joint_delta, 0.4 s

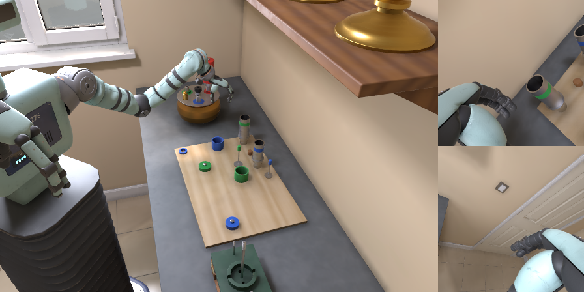R joints 124 67 -70 69 135 -121 73, 497 -261 632, 0 0 -100, 100 0 0, 81, tips 13 -10 103, 18 89 104, 3 90 105. L joints 9 45 48 94 69 -115 38, 344 659 209, 0 0 -100, -82 -57 1, 53, tips 12 -6 105, 20 -73 105, 6 -72 105. Torso joints 353. Base. Camera 841 -446 920, -33 71 -62, 91 42 0

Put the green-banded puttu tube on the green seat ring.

R499502500503501500501500 L626535404298458639313499t500500500i500500500m500500500 B500500500
